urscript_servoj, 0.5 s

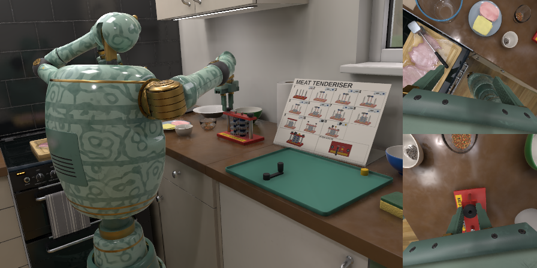R joints 106 -2 -98 32 -116 113 99, 632 -63 131, 0 0 -100, 98 -21 0, 28. L joints 166 77 -116 131 159 -127 98, 336 331 284, 29 0 -96, 0 -100 0, 110. Torso joints 320. Base. Camera -626 -937 446, 74 61 -27, 62 -78 -6
servoj([1.8487, -0.0416, -1.7054, 0.5520, -2.0246, 1.9766, 1.7251]) # right
rq_move(190) # right
servoj([2.8947, 1.3466, -2.0192, 2.2839, 2.7731, -2.2089, 1.7186]) # left
rq_move(0) # left
set_torso([0.320])
set_base([0.000, 0.000, 0.0000])

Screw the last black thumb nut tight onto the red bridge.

servoj([1.8328, -0.0414, -1.6525, 0.5426, -2.0919, 1.9991, 2.7455]) # right
rq_move(212) # right
set_base([0.000, 0.000, 0.0003])
